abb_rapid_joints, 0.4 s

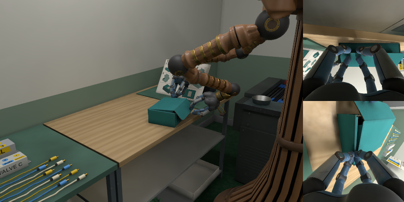R joints 63 61 -102 101 90 -54 -14, 647 -133 102, 11 66 -74, 67 50 54, 0, tips 0 -7 179, 10 3 179, 0 11 180, -10 2 180. L joints 4 67 -133 119 7 -108 90, 480 -57 57, 82 1 -58, -42 70 -58, 30, tips 0 25 179, 24 0 179, 0 -24 179, -25 0 179. Torso joints 462. Base. Camera 34 1403 642, 43 -84 -33, -89 -46 -1
T_ROB_R: MoveAbsJ [63.3,60.6,-102.5,101.0,89.5,-53.8,-14.2], vmax, fine, tool0;
T_ROB_R: g_MoveTo 0.0;
T_ROB_R: Set_thumb [0.0,-6.5,178.6];
T_ROB_R: Set_index [10.0,3.3,179.0];
T_ROB_R: Set_middle [-0.4,10.7,180.5];
T_ROB_R: Set_ring [-9.9,1.8,179.8];
T_ROB_L: MoveAbsJ [3.8,66.9,-133.1,118.6,7.4,-108.1,89.9], vmax, fine, tool0;
T_ROB_L: g_MoveTo 29.8;
T_ROB_L: Set_thumb [0.0,25.0,178.9];
T_ROB_L: Set_index [24.2,-0.3,179.1];
T_ROB_L: Set_middle [-0.1,-24.4,178.9];
T_ROB_L: Set_ring [-24.7,0.5,178.7];
Set_torso [461.5];
Set_base [0.0,0.0,0.0];

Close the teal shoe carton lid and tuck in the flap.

T_ROB_R: MoveAbsJ [62.6,60.5,-103.2,100.3,88.1,-53.5,-13.5], vmax, fine, tool0;
T_ROB_R: Set_thumb [0.0,19.5,159.9];
T_ROB_R: Set_index [-28.1,0.3,150.0];
T_ROB_R: Set_middle [0.2,-29.8,148.4];
T_ROB_R: Set_ring [29.4,0.4,149.2];
T_ROB_L: MoveAbsJ [1.7,66.2,-135.8,113.9,2.3,-110.2,91.4], vmax, fine, tool0;
T_ROB_L: g_MoveTo 30.3;
T_ROB_L: Set_thumb [0.0,25.8,178.6];
T_ROB_L: Set_index [24.0,-0.4,179.0];
T_ROB_L: Set_middle [0.3,-24.5,178.6];
T_ROB_L: Set_ring [-24.7,-0.3,179.2];
Set_torso [460.4];
Set_base [0.2,-0.1,0.0];
